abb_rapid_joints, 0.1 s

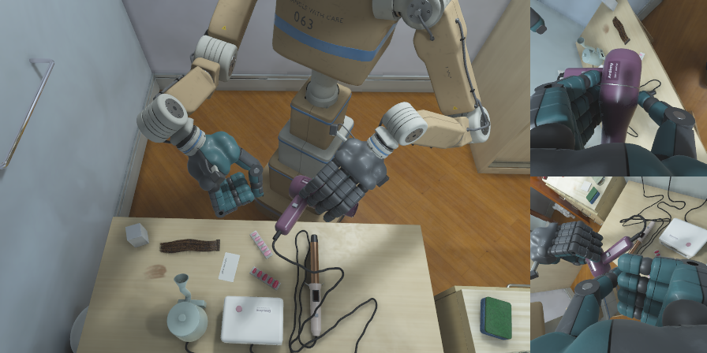R joints 70 0 53 55 -106 68, 615 114 1214, -17 64 -75, 83 -32 -46, 0, tips 0 0 181, 43 9 145, 14 9 145, -14 9 145, -43 9 145. L joints 8 42 133 -128 83 -147, 496 245 1116, 58 -35 -73, -80 -8 -60, 63, tips 0 46 179, 43 -42 184, 14 -42 184, -14 -42 183, -43 -42 183. Torso joints 649. Camera 906 357 1949, -40 -29 -87, -54 84 -3
T_ROB_R: MoveAbsJ [70.0,0.2,52.9,55.2,-106.3,68.3], vmax, fine, tool0;
T_ROB_R: g_MoveTo 0.0;
T_ROB_R: Set_thumb [0.0,0.0,180.7];
T_ROB_R: Set_index [42.7,9.4,145.1];
T_ROB_R: Set_middle [14.2,9.4,145.1];
T_ROB_R: Set_ring [-14.2,9.4,145.1];
T_ROB_R: Set_little [-42.7,9.4,145.1];
T_ROB_L: MoveAbsJ [7.6,42.4,132.5,-128.2,82.7,-147.0], vmax, fine, tool0;
T_ROB_L: g_MoveTo 62.6;
T_ROB_L: Set_thumb [0.0,46.5,179.2];
T_ROB_L: Set_index [42.7,-41.9,183.5];
T_ROB_L: Set_middle [14.2,-42.0,183.5];
T_ROB_L: Set_ring [-14.2,-41.9,183.5];
T_ROB_L: Set_little [-42.7,-41.8,183.5];
Set_torso [648.7];

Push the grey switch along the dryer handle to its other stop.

T_ROB_R: MoveAbsJ [69.9,0.2,53.0,55.2,-106.3,68.2], vmax, fine, tool0;
T_ROB_R: Set_thumb [0.0,-0.5,180.7];
T_ROB_R: Set_index [42.7,9.3,144.7];
T_ROB_R: Set_middle [14.2,9.2,145.2];
T_ROB_R: Set_ring [-14.2,9.2,145.2];
T_ROB_R: Set_little [-42.7,9.3,144.7];
T_ROB_L: MoveAbsJ [2.0,56.7,132.6,-123.1,71.6,-137.5], vmax, fine, tool0;
T_ROB_L: g_MoveTo 47.7;
T_ROB_L: Set_thumb [0.0,16.0,172.0];
T_ROB_L: Set_index [42.7,-29.4,181.1];
T_ROB_L: Set_middle [14.2,-30.8,181.5];
T_ROB_L: Set_ring [-14.2,-30.7,181.4];
T_ROB_L: Set_little [-42.7,-29.3,181.1];
